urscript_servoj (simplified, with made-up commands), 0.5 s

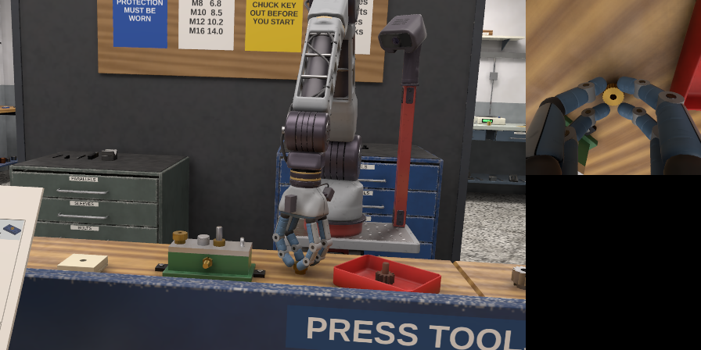R joints 11 21 122 0 36 -65, 741 -82 26, 1 0 -100, 58 81 0, 11, tips 18 -15 145, 18 13 144, -18 13 144, -18 -13 144. Torso joints 356. Camera 1750 -81 363, -98 -8 -17, -9 100 3
servoj([0.1834, 0.3697, 2.1368, -0.0046, 0.6281, -1.1275])
rq_move(232)
set_thumb([0.018, -0.015, 0.145])
set_index([0.018, 0.013, 0.144])
set_middle([-0.018, 0.013, 0.144])
set_ring([-0.018, -0.013, 0.144])
set_torso([0.356])

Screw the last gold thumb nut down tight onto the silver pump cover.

servoj([0.1834, 0.3814, 2.1406, -0.0047, 0.6119, -1.1270])
rq_move(214)
set_thumb([0.018, -0.018, 0.146])
set_index([0.018, 0.017, 0.146])
set_middle([-0.018, 0.016, 0.147])
set_ring([-0.018, -0.018, 0.146])
